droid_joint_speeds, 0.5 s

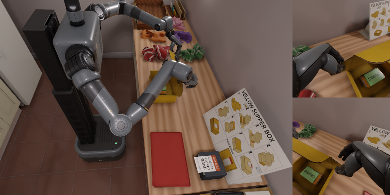R joints 33 49 -23 115 61 -76 51, 586 -135 1063, -17 43 -89, 98 12 -13, 32, tips 17 23 123, 26 71 125, 6 71 124, -15 72 121. L joints 45 70 -48 110 80 -52 52, 595 168 1012, -22 -48 -85, -98 10 20, 0, tips 16 -38 123, 24 -52 124, 6 -53 123, -13 -52 121. Torso joints 708. Base. Camera 278 -780 1743, 10 62 -78, 99 -9 6

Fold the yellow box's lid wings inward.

[0.03, -0.03, 0.02, -0.16, 0.17, -0.02, -0.11, 0.67, 0.000, 0.000, 0.000, 0.000, 0.000, 0.000, 0.000, 0.000, 0.000, 0.000, 0.000, 0.000, 0.00, 0.00, 0.00, 0.00, 0.00, 0.00, 0.00, 1.00, 0.000, 0.000, 0.000, 0.000, 0.000, 0.000, 0.000, 0.000, 0.000, 0.000, 0.000, 0.000, 0.000, 0.000, 0.000, 0.000]
